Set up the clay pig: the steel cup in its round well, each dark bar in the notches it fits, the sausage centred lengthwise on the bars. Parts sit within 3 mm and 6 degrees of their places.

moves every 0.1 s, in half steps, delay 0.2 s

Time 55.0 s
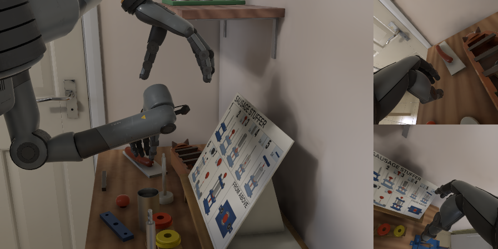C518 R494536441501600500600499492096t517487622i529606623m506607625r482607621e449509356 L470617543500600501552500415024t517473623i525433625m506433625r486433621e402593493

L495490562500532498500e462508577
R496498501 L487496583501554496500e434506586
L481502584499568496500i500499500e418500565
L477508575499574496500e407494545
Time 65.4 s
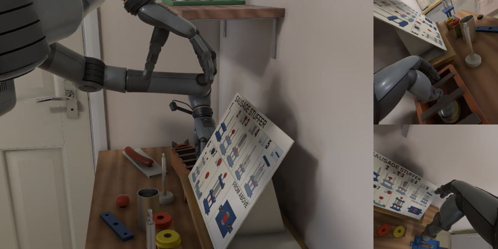C518 R495537442500600500600500492096t517487622i529606623m506607625r482607621e449509356 L511623548493600493466504594024t516473624i525432624m506432625r485431622e426558554

L413474566501544496500r500502500
L406480571501556496500i500501500
L404486571501566496500
L402490572501572496500
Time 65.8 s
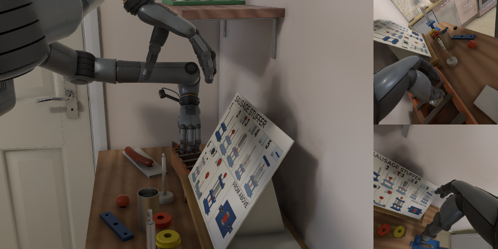C518 R494537442500600500600500492096t517487622i529606623m506607625r482607621e449509356 L495617560494600496491504600024t516474624i525433624m506433625r486433621e418554561

R500500498 L402496572501574496500e474470522
L402502572501572496500e469456527
L400510572501568496500e463458526
L404522571498562498500e462470518
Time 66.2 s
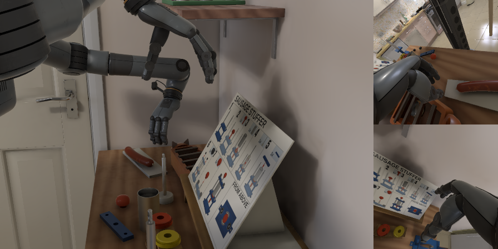C518 R495537441500600500600500492096t517487622i529606623m506607625r482607621e449509356 L475615576497600500544501590024t516474624i525433624m506433625r486433621e411548566

L421536559498550498500
L442546543498538498500
L466546522500522500500
L486538510500510500500
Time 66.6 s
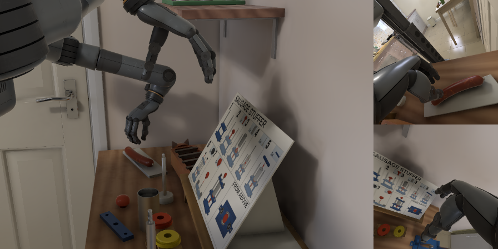C518 R494537441500600500600500492096t517487622i529606623m506607625r482607621e449509356 L456621590500600500577500564024t516474624i525433624m506433625r486433621e404542571

L497522504
L500506500
hold
hold
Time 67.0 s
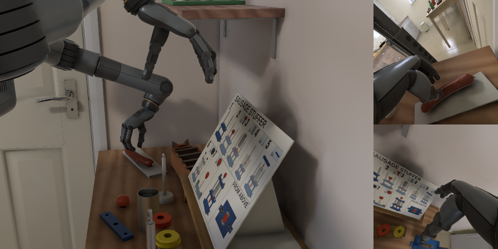C518 R495537441500600500600500492096t517487622i529606623m506607625r482607621e449509356 L453628593500600499582500558024t516474624i525433624m506433625r486433621e403545570

L502502500t500502500i500498500m500497500r500497500
L504506501t500508500i501492500m500492500r499492500
L506508501t500513500i501487500m500487500r499489500
L504508501t500513500i501488500m500488500r499488500
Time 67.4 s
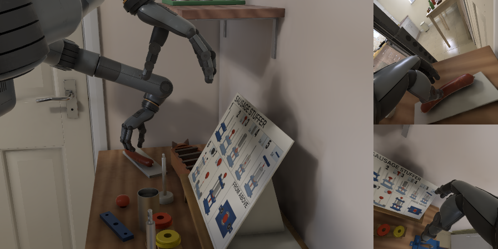C518 R494537441500600500600500492096t517487622i529606623m506607625r482607621e449509356 L453628593501600500582500558026t516475624i525432624m506432625r486432621e403545570

L504506501502500500500i501492500
L504506501
L504506501r500498500
L504508501
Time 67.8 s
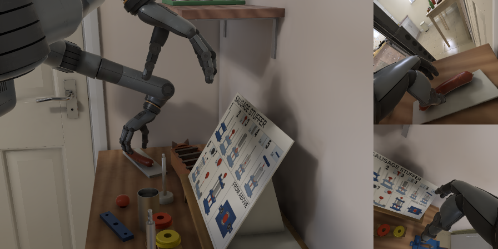C518 R495537441500600500600500492096t517487622i529606623m506607625r482607621e449509356 L454630593500600500582500558053t516488624i527419625m506419625r484419621e405547569

L504520501
L502532500
L498532498
L500524500
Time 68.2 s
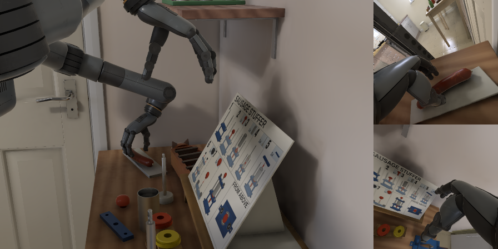C518 R495537441500600500600500492096t517487622i529606623m506607625r482607621e449509356 L455633593500600500581500558054t516489624i527418625m506418625r484418621e407549568

L498514500
hold
hold
hold
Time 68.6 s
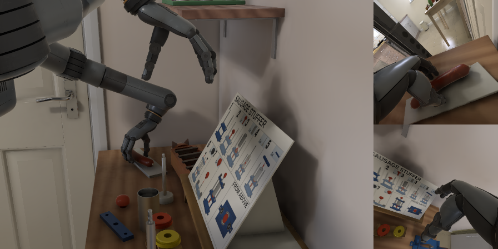C518 R495537441500600500600500492096t517487622i529606623m506607625r482607621e449509356 L455638593500600500581500558054t516489624i527418625m506418625r484418621e409552566

Lt501495500i500505500m500505500r500505500
hold
Li500505500m500505500r500505500
Lt500496500i500505500m500505500r500505500
Lt500496500i500505500m500505500r500505500
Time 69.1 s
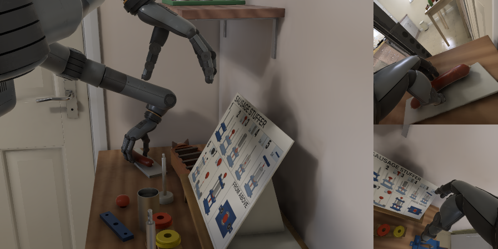C518 R495537441500600500600500492096t517487622i529606623m506607625r482607621e449509356 L455638593500600500581500558046t517485624i526422625m506422625r485422621e409552566

Lt500496500i500505500m500505500r500505500
Lt500495500i500504500m500505500r500505500
Lt500495500i500504500m500505500r500505500
Lt500495500i500504500m500505500r500505500
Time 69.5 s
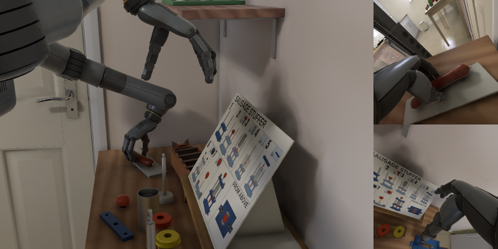C518 R495537441500600500600500492096t517487622i529606623m506607625r482607621e449509356 L455638593500600500581500558036t517481624i526428625m506428625r485428621e409552566

Lt500495500i500504500m500505500r500505500
Lt500500499i500505500m500500499r500505500
Lt500495499i500501500m500501499r500504500
Lt500491498i500502499m500502499
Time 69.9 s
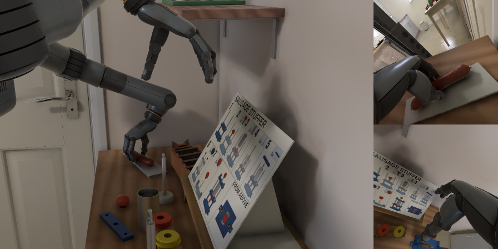C518 R495537441500600500600500492096t517487622i529606623m506607625r482607621e449509356 L455638593500600500581500558029t517478624i525431625m506432625r486433621e409552566

Lt501486497i500503498m500503499r500501500
Li500505498
Lm500504499r500502499
hold
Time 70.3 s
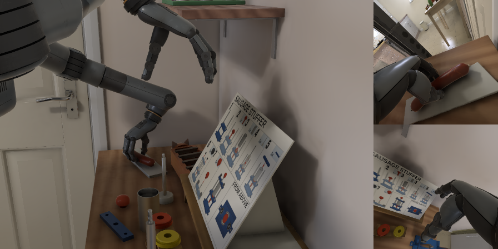C518 R495537441500600500600500492096t517487622i529606623m506607625r482607621e449509356 L455638593500600500581500558028t517476623i526431624m506432624r486435621e409552566

Lt500490498
hold
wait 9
L500488498
L501470494
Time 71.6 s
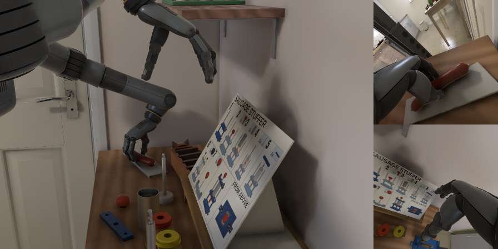C518 R495537441500600500600500492096t517487622i529606623m506607625r482607621e449509356 L455638593500600500581500558028t517476623i526431624m506432624r486435621e409552566

L502452476
L504438444
L511434417
L522442398
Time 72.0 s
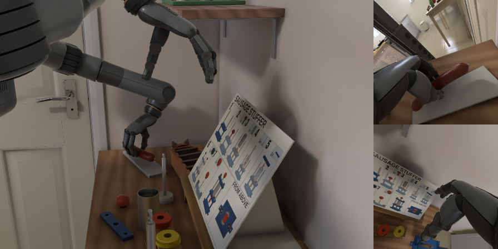C518 R495537442500600500600500492096t517487622i529606623m506607625r482607621e449509356 L455630589500600501582499558028t517476623i526431624m506432625r486435621e405548568

L532454400498484500500e495482505
L539466417498456500500e498492502
L539478438500436500500e494498501
L539484454498426500500e487500502
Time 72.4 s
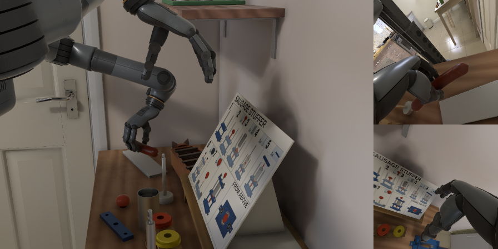C518 R494536441500600500600500492096t517487622i529606623m506607625r482607621e449509356 L460619568500600501576499565028t517476623i526431624m506432625r486435621e400541571

L536486466498422500500
L537488474498422500500
L540490481500422500500
L541492485500422500500
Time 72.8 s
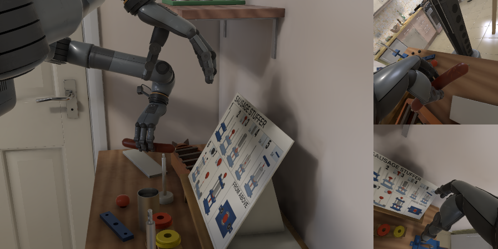C518 R495537442500600500600500492096t517487622i529606623m506607625r482607621e449509356 L468615558500600501531499595028t517476623i526431624m506432625r486435621e397541572

L542494491500422498500e471484505
L541494495500422498500e473480505
L539494499500424498500e473476505
L536496500500430498500e479476504
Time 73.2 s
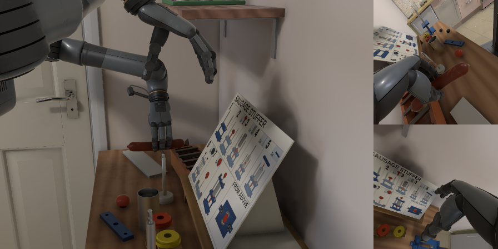C518 R495537441500600500600500492096t517487622i529606623m506607625r482607621e449509356 L477614555499600501473499596028t517476623i526431624m506432625r486435621e392539573

L536496502500436498500e487474504
L533498506500440498500e493466505
L531500507500444498500
L529500507500446498500t499490498i500505499m500505498
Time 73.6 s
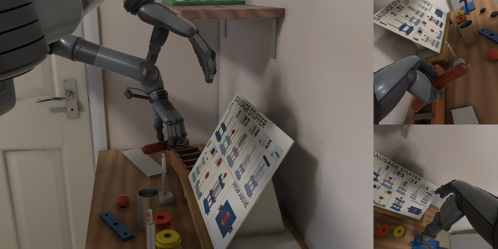C518 R495537441500600500600500492096t517487622i529606623m506607625r482607621e449509356 L485613555499600500430499571028t517476623i526431624m506432625r486435621e388533574

L529498509500446498500
L529498509500446498500
L531498509500448498500
L532500512500448498500
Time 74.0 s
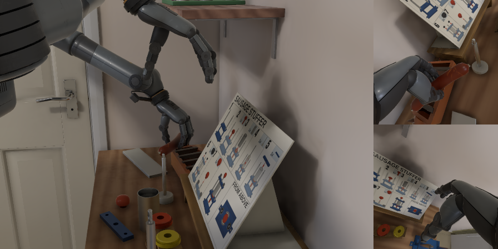C518 R495537441500600500600500492096t517487622i529606623m506607625r482607621e449509356 L491613556499600500407499537028t517476623i525432624m506433624r486435621e390525575

L534502514502448498500
L534502516502448498500
L537504519500446498500
L541508521500444500500
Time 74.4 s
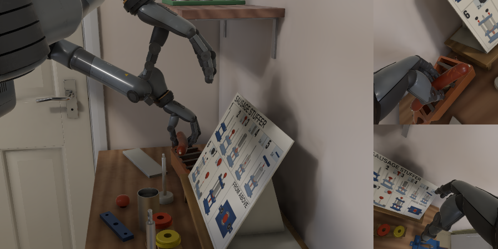C518 R494537442500600500600500492096t517487622i529606623m506607625r482607621e449509356 L498613559499600500400499499028t517476623i525432624m506433624r486435621e389536573

L539510521502454500500
L533514518502472500500
L520512512502486500500
L507506505
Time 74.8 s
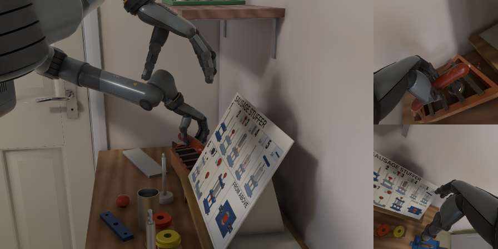C518 R495537441500600500600500492096t517487622i529606623m506607625r482607621e449509356 L506615563499600500407499463028t517476623i525432624m506433624r486435621e394551569

L500500500500498498500
hold
hold
L501506496502506498500
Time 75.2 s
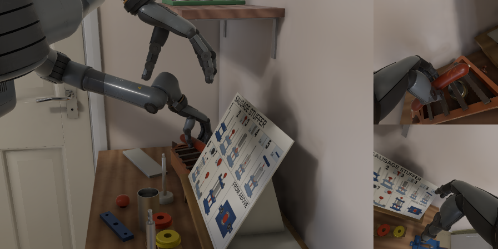C518 R495537441500600500600500492096t517487622i529606623m506607625r482607621e449509356 L508616564500600500409500459028t517476623i525432624m506433624r486435621e396554567

L499514492505512497500
L497520493505510497500
L497520495
L498518498500502498500
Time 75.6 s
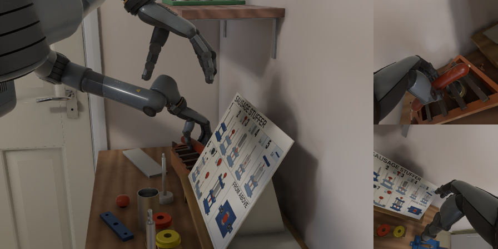C518 R495537441500600500600500492096t517487622i529606623m506607625r482607621e449509356 L508618563502600502407502464028t517476623i525432624m506433624r486435621e396555567

L500514498
L500508500
L500504500
hold
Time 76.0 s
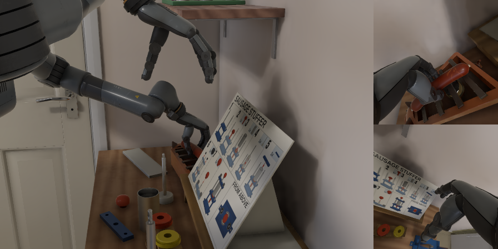C518 R495537441500600500600500492096t517487622i529606623m506607625r482607621e449509356 L508622563502600502406503465028t517476623i525432624m506433624r486435621e395557566

hold
Lt500495499i500502500m500502499r500501500
L500504500t501500500i500501500m500501500r500501500
Lt500501500i500499500m500499500r500499500
L498502500t500501500i500498500m500498500r500498500
Lt500502500i500497500m500497500r500497500
L500500500t500503500i500497500m500497500r500496500
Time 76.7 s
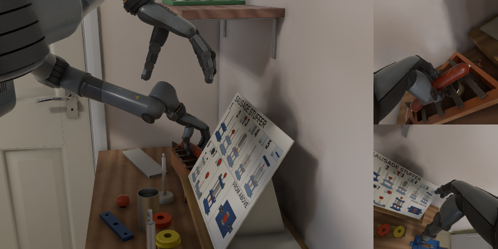C518 R494537441500600500600500492096t517487622i529606623m506607625r482607621e449509356 L508622563503600503406503465030t517478624i526431624m506432624r486434621e395558566

Lt500508500i501491500m500490500r499489500
L500496500t500512500i501486500m500486500r499485500
L500482500t500516500i502482501m500483501r498480500
L500466500t500517500i502483500m500483500r498481500
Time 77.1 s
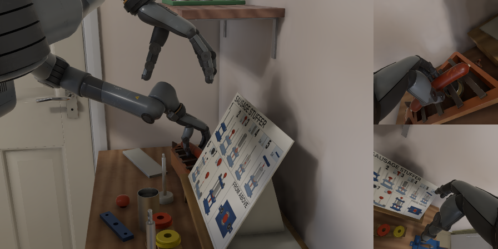C518 R495537441500600500600500492096t517487622i529606623m506607625r482607621e449509356 L508622563502600502406503465041t517483624i526425624m506425624r485427621e395558566

L506450501m500488500
L512438500
L522432500497500504500t500502500
L527434499495500505500
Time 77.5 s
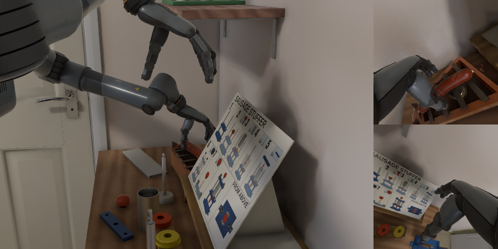C518 R495537441500600500600500492096t517487622i529606623m506607625r482607621e449509356 L509614563503600502406503465078t517501624i528406625m506406625r483406621e395554567

L525446498e527472507
L518464499
L508484499
L502496500
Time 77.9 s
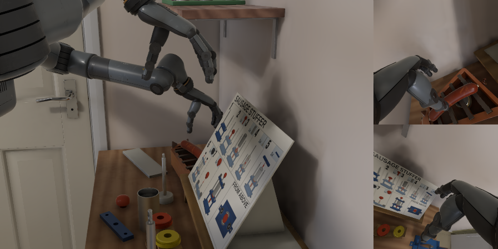C518 R495537441500600500600500492096t517487622i529606623m506607625r482607621e449509356 L514601562500600500406500465080t517502624i528405624m506405624r483405621e400548569

hold
hold
hold
hold
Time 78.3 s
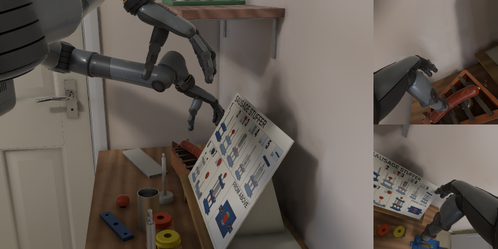C518 R494537441500600500600500492096t517487622i529606623m506607625r482607621e449509356 L514600563500600500406500465080t517502624i528405624m506405624r483405621e401547569

hold
hold
hold
hold
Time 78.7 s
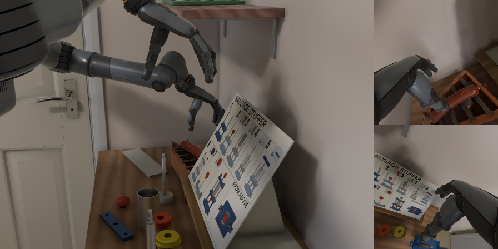C518 R495537441500600500600500492096t517487622i529606623m506607625r482607621e449509356 L514600563500600500406500465080t517502624i528405624m506405624r483405621e401547569

done
